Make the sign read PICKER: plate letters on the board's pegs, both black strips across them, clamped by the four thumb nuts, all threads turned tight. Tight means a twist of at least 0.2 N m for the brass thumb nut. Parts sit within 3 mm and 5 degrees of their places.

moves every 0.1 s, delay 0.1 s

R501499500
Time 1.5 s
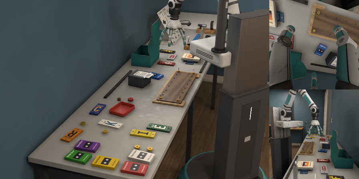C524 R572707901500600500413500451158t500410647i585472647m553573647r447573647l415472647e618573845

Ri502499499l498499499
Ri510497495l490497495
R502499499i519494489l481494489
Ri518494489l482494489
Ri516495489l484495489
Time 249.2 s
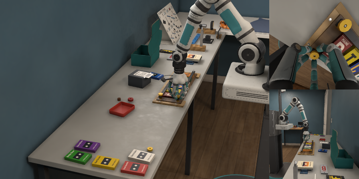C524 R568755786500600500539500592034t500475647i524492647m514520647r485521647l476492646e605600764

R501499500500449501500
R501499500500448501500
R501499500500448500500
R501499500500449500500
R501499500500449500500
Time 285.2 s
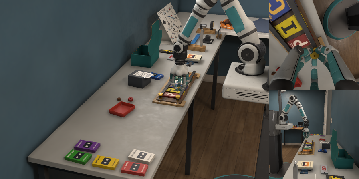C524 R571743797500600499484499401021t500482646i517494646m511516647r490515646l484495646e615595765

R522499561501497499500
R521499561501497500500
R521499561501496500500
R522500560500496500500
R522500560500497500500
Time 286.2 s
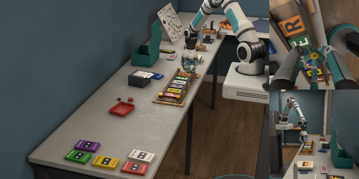C524 R596743863500600499498499400021t500482646i517494646m511516647r490515646l484495646e626612797

R520499554501497500500
R518499546501497500500
R513499534501498500500
R508498520501499500500
R504498508
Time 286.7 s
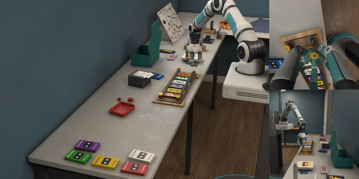C524 R606744888500600499503499400021t500482646i517494646m511516647r490515646l484495646e630624807

hold
hold
hold
Rr508483490l516507490
R499498498
hold
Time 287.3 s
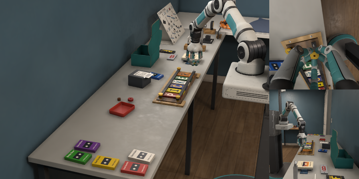C524 R606743889500600500503500400021t500482646i517494646m511516647r490515646l484495646e630624807

hold
hold
R501506500
R502514502
R502518503
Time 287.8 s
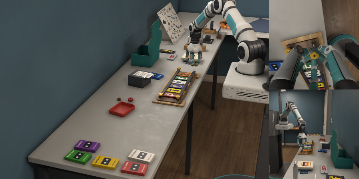C524 R606747889500600500503500400021t500482646i517494646m511516647r490515646l484495646e630627809

R502518503501501501500
R502514501
R501508499
R501503499
hold
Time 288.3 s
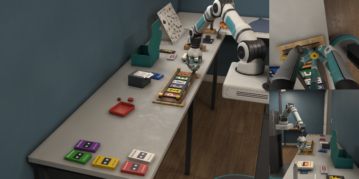C524 R607754890500600500502500400021t500482646i517494646m511516647r490515646l484495646e630631811

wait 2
R500500498
R501501498499500499500
R501502499
R500502499500504500500
R500501498501522500500
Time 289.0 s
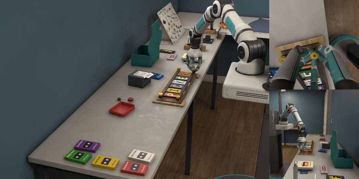C524 R607755890500600499501499400020t500482647i518494646m511516647r490514646l484494646e630632811

R501499498501541500500
R500499498500550500500
R500499498500552500500
R500499498500552500500
R500500498500551500500
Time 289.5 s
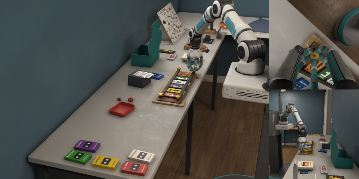C524 R607755890500600500429500430020t500482647i517494646m511515647r490514646l484494646e630632811

R500500498500551500500r508485491l515508491
R500499498500552500500
R500499498500552500500
R500499498500552500500
R499500498500552501500
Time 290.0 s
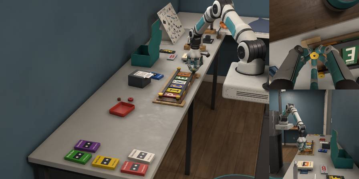C524 R607755890501600500404501529020t500482647i517494646m511515647r490514646l484494647e630632811

R499500498500552501500
R500499498500552500500
R499499498500552500500
R499499498500552500500
R499499498500552500500
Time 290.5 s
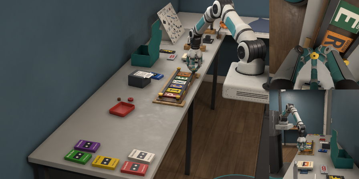C524 R607755890500600500462500592021t500482647i517494646m511515647r490515647l484495647e630632811

R499500498500552500500
R500500498500552500500
R500499499500552501500
R500499499500551501500
R500499499500551500500
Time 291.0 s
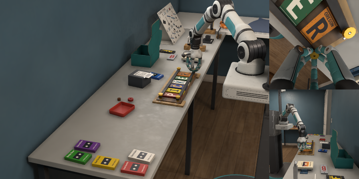C524 R607755890500600499555500583021t500482647i517494646m511515647r490515647l484495647e630632811

R500500499500552500500r508484490l516507490
R500500499501552500500
R500499499501552500500
R500499499500552500500
R500499499500552500500
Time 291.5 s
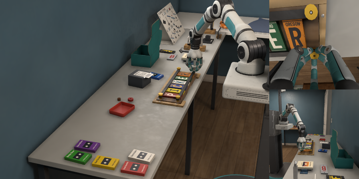C524 R607755890500600500600500501021t500482647i517494646m511515647r490515647l484495646e630632811

R500500499500552500500t500512494i485506491m491484490r507486492l515506492
R501500499500551500500t500506497i493503496m496492496r503493496l507503496
R501499499500551500500t500499500i500499500m500500501r500500501l499500500
R501500499500538500500m500501500r500501500
R501500498500517500500i501500500m500501500r499500500
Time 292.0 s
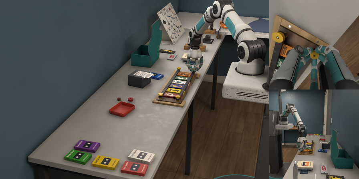C524 R607755890500600499559500419023t500481647i518493646m512516648r489516647l483494647e630632811

Rt500500499m500501499r499500499l499500500
Rt500499499i502500499m501501499r498501499
Rt500494499i506499499m503504499r496504499l494498499
R501499499501498500500t500494500i507499500
R501498500501487500500i505499501m502502500l495498500
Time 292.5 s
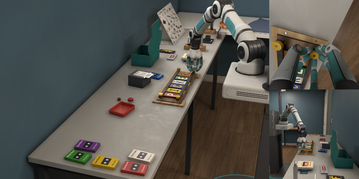C524 R607755890500600500553500415032t500475646i523492646m514520646r486519646l479493646e630632811

R500498500501473499500t500499501i501500501
R500498499500460499500t500501500
R501499499500452500500i498501500
R501499499500449500500
R501498499500449500500
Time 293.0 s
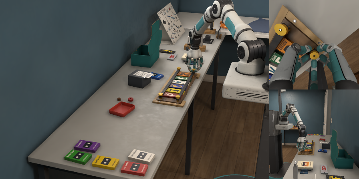C524 R607755890501600500594500465034t500475647i524492647m515520646r485520646l476492647e630632811

R500498499500449500500
R500499499500448500500
R500499499500448500500
R501498499500449500500
R501498499500449500500
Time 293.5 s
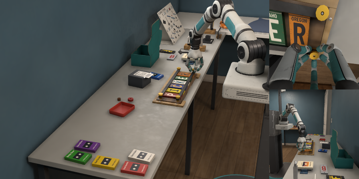C524 R607755890500600501582499558034t500475647i524492647m515520646r485520646l476492647e630632811

R501499499500448500500
R500499499500448500500
R500499499500449499500
R501498499500449499500
R501498498500449500500
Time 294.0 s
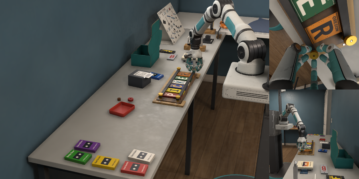C524 R607755890501600501488499599034t500475647i524492647m515520646r485520646l476492647e630632811

R501499499500449500500
R500499499500448500500
R500499499500448499500
R501498499500449499500
R501498499500449500500
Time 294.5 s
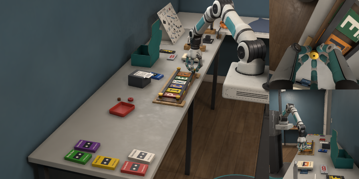C524 R607755890501600501416500554034t500475647i524492647m515520646r485520646l476492647e630632811

R500499499500448500500
R500499499500448500500
R500499499500449500500
R501498499500449499500
R501498498500449499500
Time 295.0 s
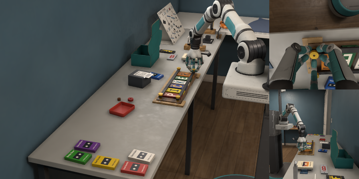C524 R607755890500600500408500461034t500475647i524492647m515520646r485520646l476492647e630632811

R500498498500448500500
R501499499500448500500
R501499499500449500500
R501499499500452500500t500502500i499500500m499499500r501499500l501501500
R500498499500469500500t500505500i495501500m497496500r502497500l505502500
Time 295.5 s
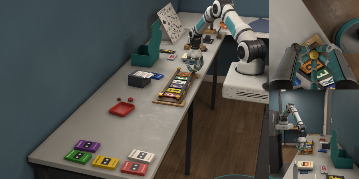C524 R607755890500600500480500402034t500475647i524492647m515520646r485520646l476492647e630632811

R500498499500488500500t500505500
R501499499500497500500t500505500i495502500m497496500r502497500l505501500
R501499499500498500500t500505500i495502500m497496500r503497500l505501500
Rt500505500i495502500m498498500r503497500l503501500
R500499498500502500500t500500499i499500500m500500499r503497501l500500499
